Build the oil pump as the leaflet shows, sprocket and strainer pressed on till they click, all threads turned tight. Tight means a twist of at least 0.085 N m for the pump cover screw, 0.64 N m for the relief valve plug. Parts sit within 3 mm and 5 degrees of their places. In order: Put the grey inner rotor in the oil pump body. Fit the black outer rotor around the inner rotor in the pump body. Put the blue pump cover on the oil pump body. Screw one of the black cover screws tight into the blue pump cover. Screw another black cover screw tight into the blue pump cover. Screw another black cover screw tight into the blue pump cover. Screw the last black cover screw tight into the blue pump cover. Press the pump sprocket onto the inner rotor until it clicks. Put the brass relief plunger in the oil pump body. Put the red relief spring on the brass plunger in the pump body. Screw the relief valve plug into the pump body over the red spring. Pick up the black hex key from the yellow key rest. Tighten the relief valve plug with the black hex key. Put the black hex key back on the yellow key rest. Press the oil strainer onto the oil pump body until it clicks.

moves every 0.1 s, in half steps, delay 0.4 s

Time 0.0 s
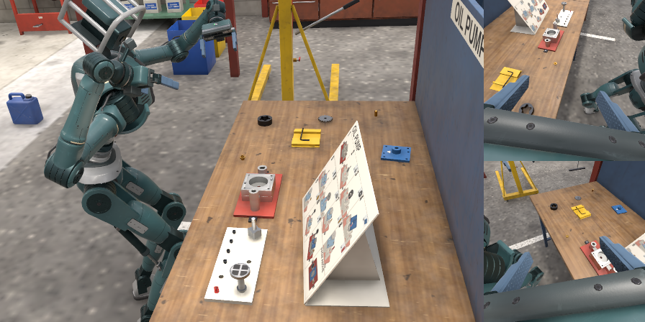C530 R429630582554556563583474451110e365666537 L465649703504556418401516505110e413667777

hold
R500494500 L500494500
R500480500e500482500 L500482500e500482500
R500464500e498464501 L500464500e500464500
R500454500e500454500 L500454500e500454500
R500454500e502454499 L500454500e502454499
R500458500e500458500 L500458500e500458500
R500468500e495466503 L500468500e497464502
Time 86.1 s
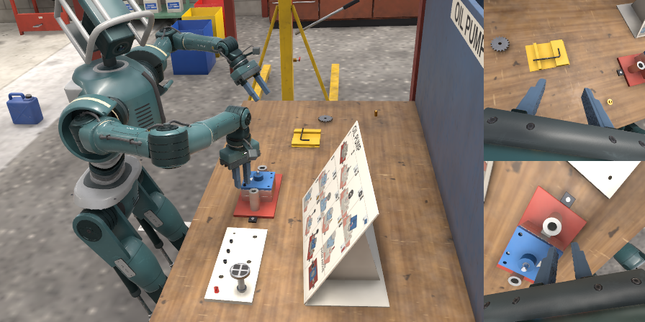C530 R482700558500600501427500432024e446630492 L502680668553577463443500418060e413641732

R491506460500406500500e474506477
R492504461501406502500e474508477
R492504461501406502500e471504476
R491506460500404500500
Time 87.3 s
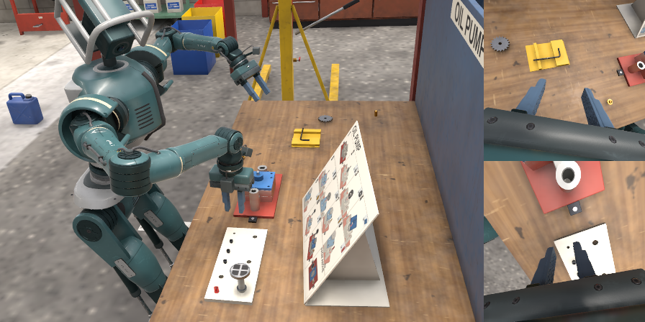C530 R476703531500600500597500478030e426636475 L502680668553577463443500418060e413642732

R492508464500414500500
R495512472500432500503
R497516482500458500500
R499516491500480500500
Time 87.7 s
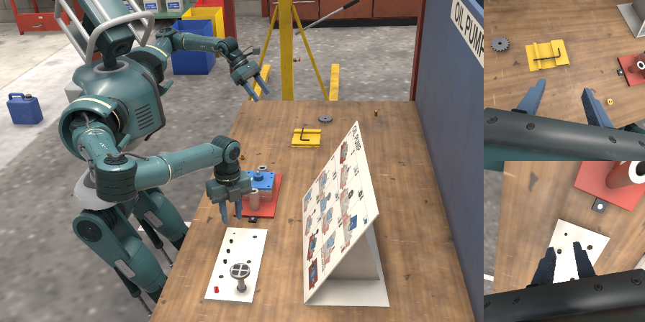C530 R475704522500600501588500547030e420636472 L502680668553577463443500418060e413642732

R498508497500492500500
hold
hold
hold
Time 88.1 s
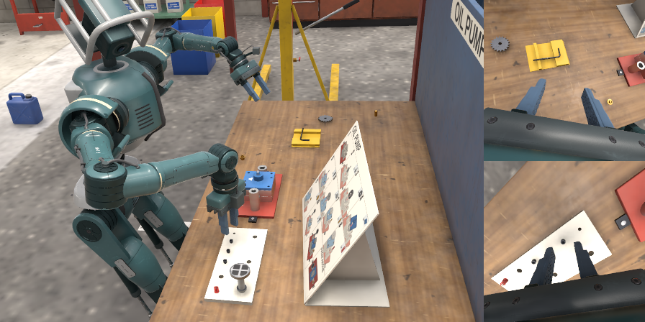C530 R473707516500600500554500584033e415638469 L502680668553577463443500418060e413642732

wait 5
R501502502
hold
hold
hold
R500518497500500500493
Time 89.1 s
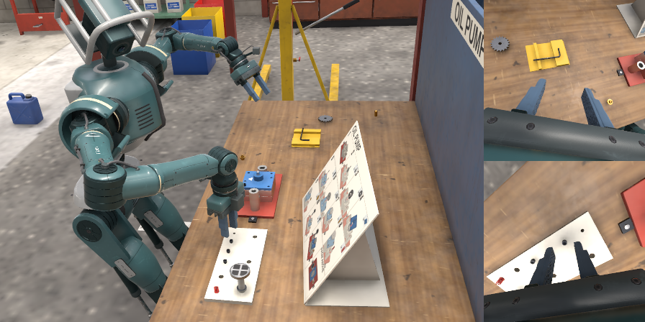C530 R473708515500600500551500586033e415639469 L502680668553577463443500418060e413642732

R501536494500498500491
R502538496
R502530499e507504503
R500518500e503498500
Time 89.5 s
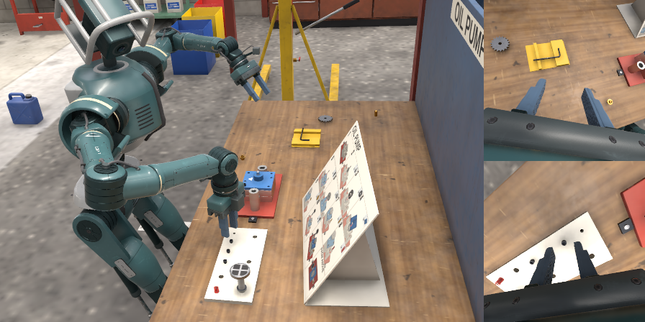C530 R473709515500600500551500586033e415639469 L502680668553577463443500418060e413642732

hold
R500500500499500498500
R500500500499500498477
hold
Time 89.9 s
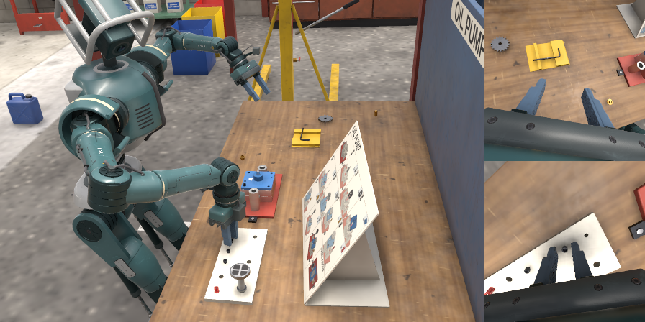C530 R474716515500600500551500586024e416641470 L502680668553577463443500418060e413642732

hold
hold
hold
hold
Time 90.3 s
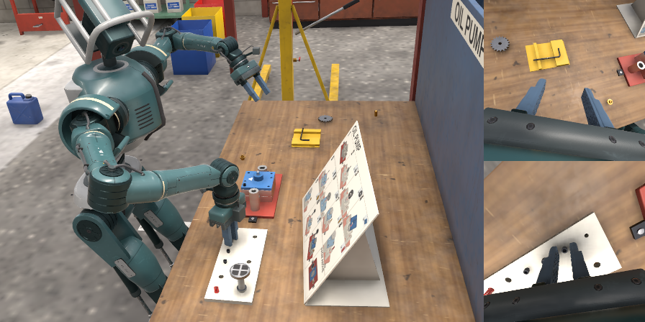C530 R474716515501600500551500586015e416641470 L502680668553577463443500418060e413642732

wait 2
R501478502
R506456505500496500500
R524448524500484500500
R547452546501472502500
R559460556500466500500
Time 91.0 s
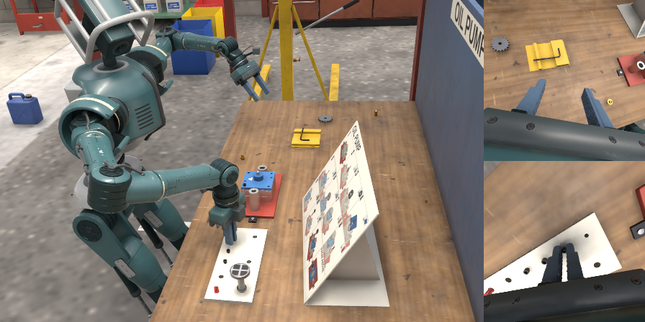C530 R474716515501600500551500586009e416641470 L502680668553577463443500418060e413642732

R561468560500464500500
R561472560500462500500
R560474561500462500500
R555476564500462500500e558484552
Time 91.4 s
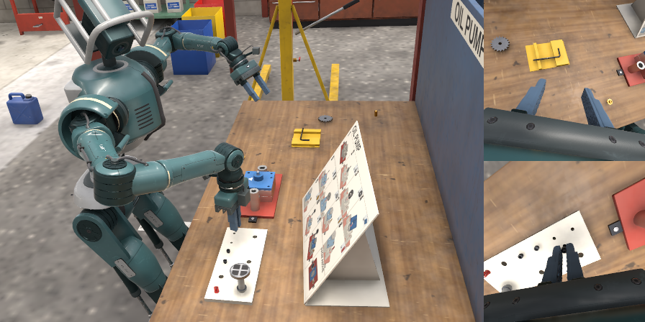C530 R479706520501600500540499592009e422637472 L502680668553577463443500418060e413642732

R549478566500464497500e556486556
R541482569500464497500e547490553
R534486574500462500500
R527490577500462500500
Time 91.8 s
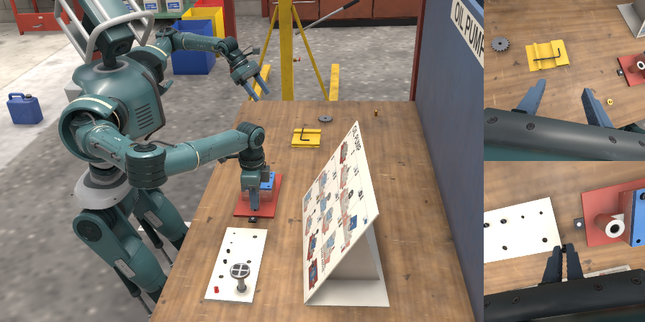C530 R492699534500600500512500599009e437635483 L502680668553577464443500418060e413642732

R520492581500462500500
R511496585502464499500
R505500587502464499500
R503502581500466500500
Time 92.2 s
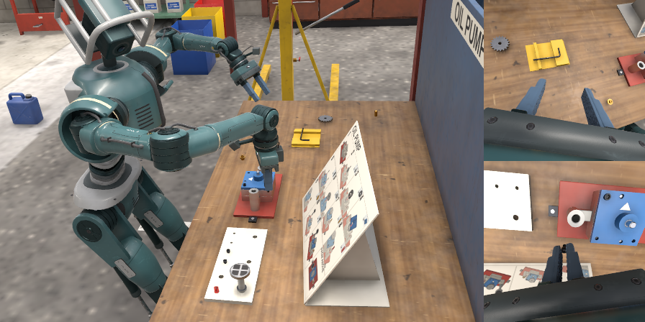C530 R501695549500600501484499599009e449632495 L502680668553577464443500418060e413642732

R501506575500468500500
R501516553500478500500
R501524526502490499500
R501516509502496499500
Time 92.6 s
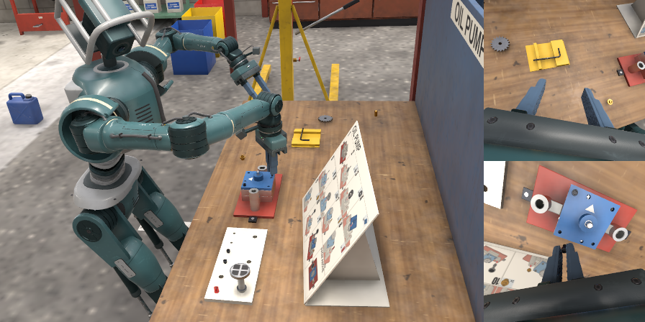C530 R504694568500600501457499590009e457633509 L502680668553577464443500418060e413642732

hold
hold
R499500498
R499502498
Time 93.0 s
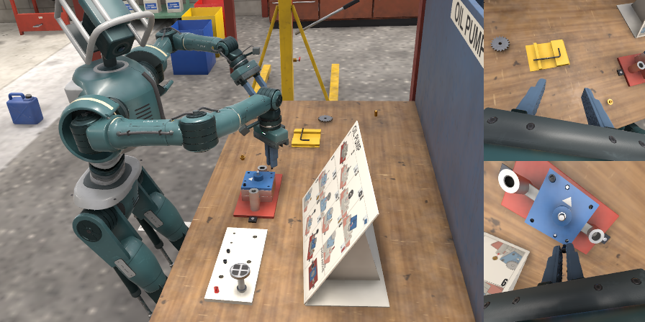C530 R504698580500600501442499581009e461635518 L502680668553577463443500418060e413642732

R498504501
R497508502
R495510503497500500500
R497510502
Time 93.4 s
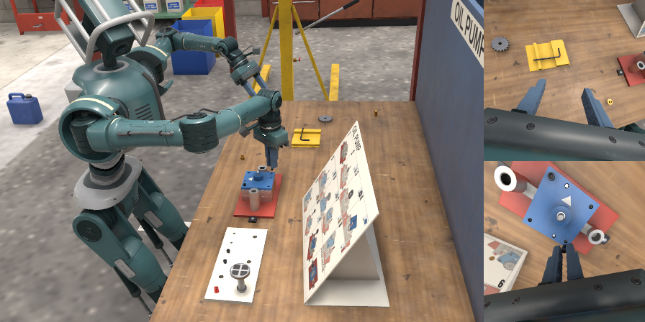C530 R504698580500600501441499581009e461636518 L502680668553577463443500418060e413642732

R498508501
R500508500
R500508500
R500506500
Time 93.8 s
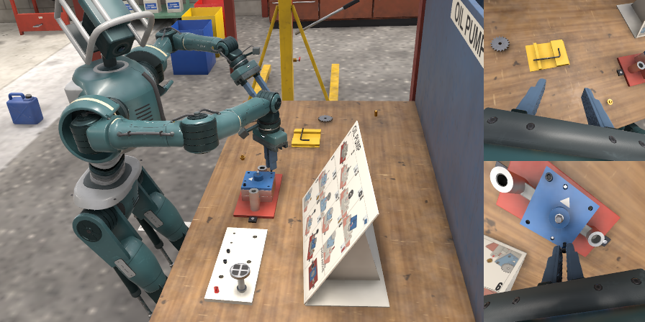C530 R504700580500600500441500581009e461636518 L502680668553577463443500418060e413642732

R500506500
R500510500
R500512500
R500510500
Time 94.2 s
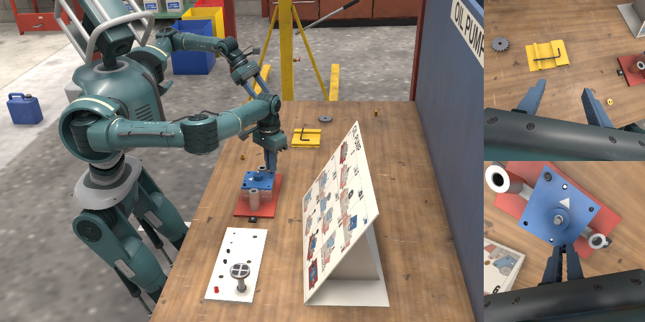C530 R504702580500600500442500581009e461637518 L502680668553577463443500418060e413642732

hold
hold
R500504500500548500500e500496500
R500504500500596500500 Le498498501
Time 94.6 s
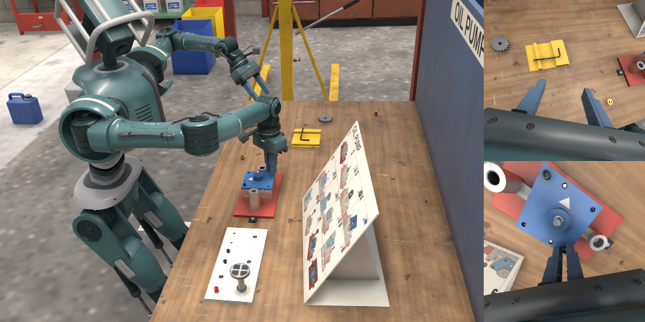C530 R504704580501600500442500581009e461638518 L502680668553577463443500418060e413642732

R498504501502610499500e500494500
R498504501502614499500
R498504501503612500500
R498504501503614500500e501490504
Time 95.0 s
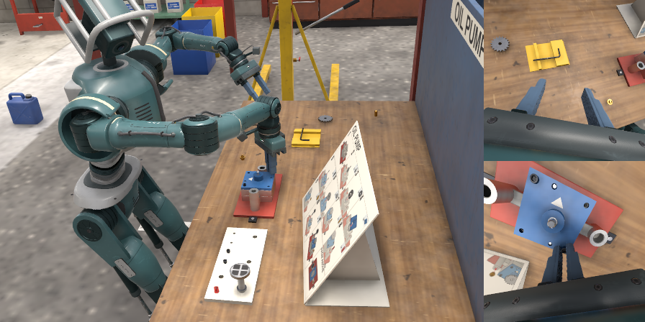C530 R504704580500600500463500593009e461638519 L502680668553577463443500418060e413641732

R498504501500614500500
R498504501500614500500
R500504503502612499500
R500504503502614499500
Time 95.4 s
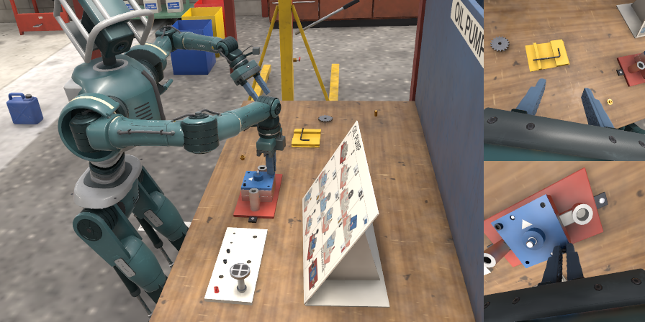C530 R504704580500600501546499589009e461636519 L502680668553577463443500418060e413641732

R500504503502614499500
R501504502502612499500
R501504502502614499500
R501504502500612500500
